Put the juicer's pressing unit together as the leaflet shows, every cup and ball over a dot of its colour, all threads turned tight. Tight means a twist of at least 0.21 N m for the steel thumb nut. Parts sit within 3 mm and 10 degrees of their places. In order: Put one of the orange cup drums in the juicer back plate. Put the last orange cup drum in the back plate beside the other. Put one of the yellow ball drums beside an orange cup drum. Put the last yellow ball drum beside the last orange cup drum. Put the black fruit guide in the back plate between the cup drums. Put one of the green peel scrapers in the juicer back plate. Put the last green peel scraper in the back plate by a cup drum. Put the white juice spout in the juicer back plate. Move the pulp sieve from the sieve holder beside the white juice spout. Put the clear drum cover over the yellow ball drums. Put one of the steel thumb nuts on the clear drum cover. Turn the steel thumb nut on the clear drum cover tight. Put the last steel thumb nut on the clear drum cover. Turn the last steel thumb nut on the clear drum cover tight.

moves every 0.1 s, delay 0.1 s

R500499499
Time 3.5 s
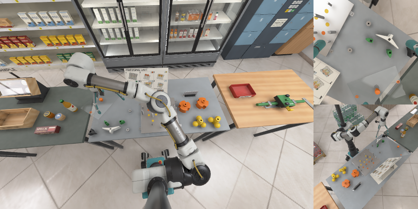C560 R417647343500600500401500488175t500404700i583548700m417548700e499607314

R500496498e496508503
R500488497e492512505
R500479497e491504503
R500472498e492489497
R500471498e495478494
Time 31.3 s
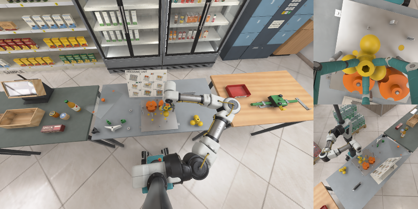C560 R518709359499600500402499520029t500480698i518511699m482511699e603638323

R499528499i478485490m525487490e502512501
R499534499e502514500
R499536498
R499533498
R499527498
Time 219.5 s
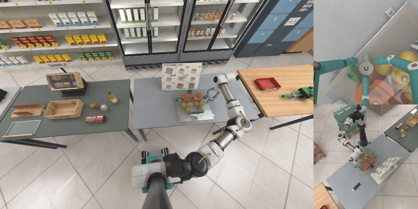C560 R634723394500600500408500460038t500475700i522513700m478512699e623657301

R498499499500427500500
R498498498500427500500
R499498498500439500500
R499498498501462500500
hold
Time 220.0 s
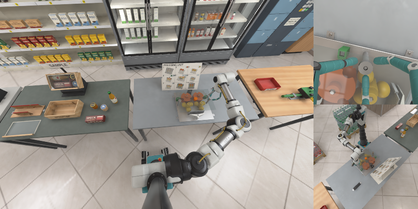C560 R634723394500600500485500401038t500475700i522513700m478512699e623657302

hold
hold
hold
R499498499500502500500t500503500i498499500m502499500
R499498499500503500500t500509500i493496500m507496500
R499498499500504500500t500502500i498499500m501499500
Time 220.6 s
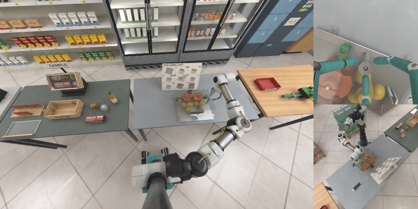C560 R634723394500600500493500400037t500475700i521512700m478512699e623657301

R498498498500506500500t500508497i489494497m510494497e499497502
R499499498500511499500t500516494i480489492m521488492
R499498498500518500500t500517494i480488492m521488492
R499498498500535500500t500517495i478488492m522488492
R499498498500551500500t500518494i476487490m523487491
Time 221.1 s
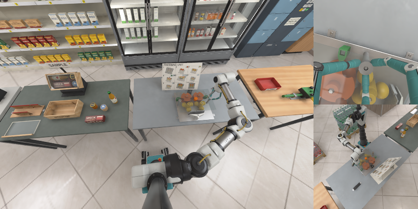C560 R634722394500600500480500402023t500482698i516509699m484509699e623656301

R499498498500563500500t500519494m524486490
R499498498500568500500i475486490
R499498498500569500500i474486489m525486490e497501504
R499497498500569500500t500520493i473485488m526485489
R499497498500569500500m527485489
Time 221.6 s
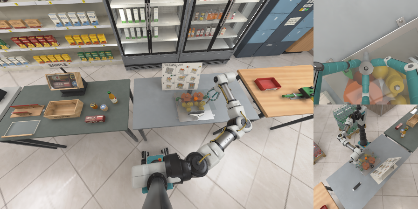C561 R634723394500600500412500452023t500483698i515509699m484509699e623657301

R499498498500570500500t500521493i472484488
R499497498500570499500i471484487m528484488e498499503
R499497499500570499500
R499497499500569500500
R499497499501569500500
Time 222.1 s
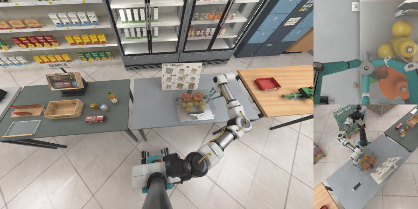C560 R634723394500600500414500551022t500483698i516509699m485509699e623657301

R499497499501569500500t500524491i467482484m530482486
R499497499500568500500t500525490i465482483m531482485
R499497499500559500500
R499497499500548500500e497500505
R499497499501540500500
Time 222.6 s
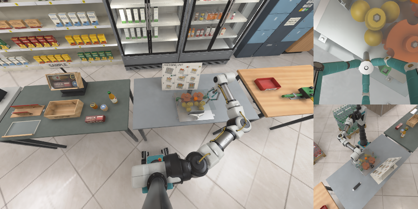C560 R634723394500600500496500600022t500483698i516508699m485509698e623658301

R499497499501536500500
R499497499500535499500i465484484m530481485
R499497500500535499500
R499497500500536500500
R499497500501536500500
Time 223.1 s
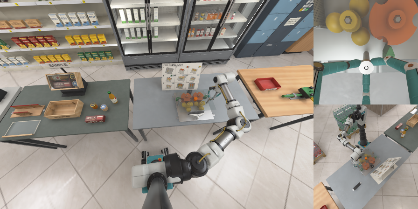C560 R634723393500600500549500587022t500483698i517507699m486509698e623658301

R499497499501536500500i464485484e499498502
R499497500500534500500
R499497500500528500500i462488483m527478485
R500497499500520500500
R500497499501515499500t501525491i462493484m526473485
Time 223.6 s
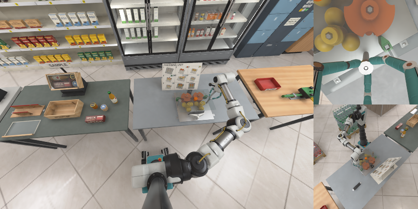C560 R634723394500600500585500552022t500483698i517503698m488512698e623658301

R500497499501513499500t501525491i461495484m525472485
R500497499500512500500t501525491i460496484m524470485
R500497499500512500500
R500497499500512500500t501525491i460498484m523468484
R500497498500512499500
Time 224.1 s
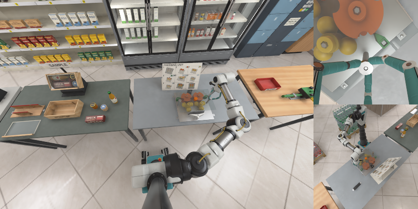C560 R633723394500600500594500534021t500483698i516502698m488513698e623658301

R500497498500512500500t501524491i459500484m523466484
R500497498500512500500
R500497498501512500500t501524491i458502483m522465483
R500497498501512499500t501525491m522464483
R500497498500513499500t501524491i458503483m522463483
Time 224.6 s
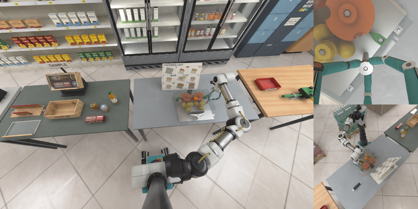C561 R633723394500600500598500518021t500483698i516503698m487513699e623658301

R499498498500498500500t501524491m522463483
Rt501524492i458503484m522462483
Rt501524492i459503484
Rt501524491
Rt501524491m527467482
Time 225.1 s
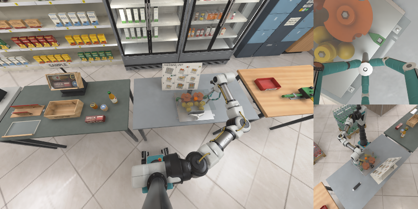C561 R633723394500600500599500517021t500484698i514506698m482509699e623659301

Rt501515495i475496491m521482490
R500497496t500503499i494499498m506496498
Rt500499500i501499500m501502500
Rt500498500i501500500m500502500
Rt500498500i501501500m499502500
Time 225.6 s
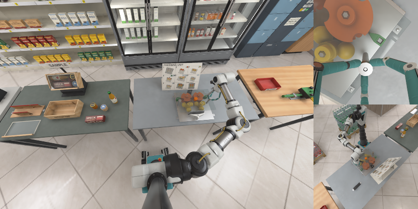C561 R633723394500600500599500517024t500482698i515506698m480508699e623659301

R499497497t500498500i501502500m498501500
Rt500493500i506506500m495503500
R499496498t500485501i513510500m491506500
R498492499t500485501i515511500m490507500
R498482499t500491501i509506501
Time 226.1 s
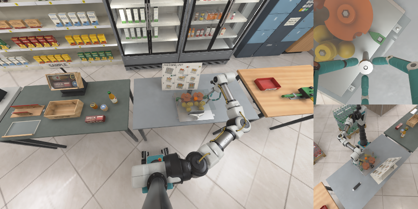C560 R633723394500600500599500516041t500473698i523512699m475512700e623658301

R498471499m497503500
R498458499
R499452498
R498456498
R498466498
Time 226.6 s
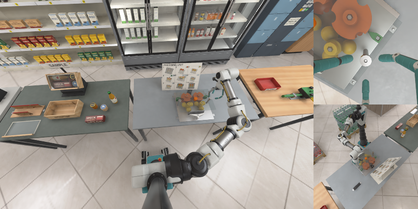C560 R633710394500600500599500517060t500464699i532518700m469518700e622655303

R499480499
hold
hold
hold
hold
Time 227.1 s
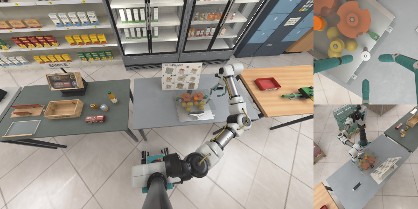C560 R633702394500600500599500517060t500464699i532518700m469518700e621653305

hold
hold
R498499498
R497499498
hold
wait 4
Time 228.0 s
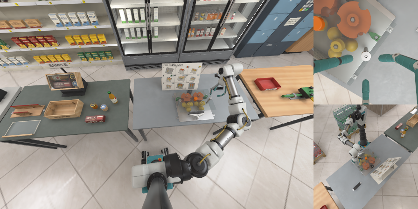C560 R633702394500600500599500517060t500464699i532518700m469518700e621653304

hold
hold
hold
hold
hold
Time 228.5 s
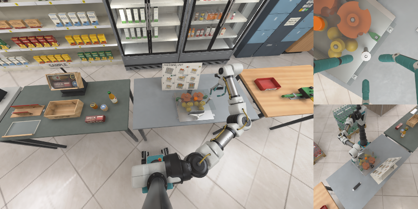C560 R633702394500600500599500517060t500464699i532518700m469518700e621653304

done
